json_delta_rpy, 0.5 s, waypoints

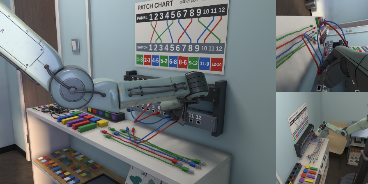R 442 603 123, 12 69 -71, -96 27 9, 1, tips 18 41 148, 21 70 150, 9 53 77, -13 51 69. Base. Camera 698 -254 411, -45 87 -20, 89 45 0

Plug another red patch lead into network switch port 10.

{"arm": {"position": {"x": 2.4, "y": 6.5, "z": -0.2}, "grip": 0.00, "thumb": {"thumb_x": 1.8, "thumb_y": 10.8, "thumb_z": -3.0}, "index": {"index_x": 2.1, "index_y": -9.6, "index_z": -3.1}, "middle": {"middle_x": 0.0, "middle_y": 1.0, "middle_z": -1.0}, "ring": {"ring_x": 0.0, "ring_y": -0.2, "ring_z": -0.6}}}
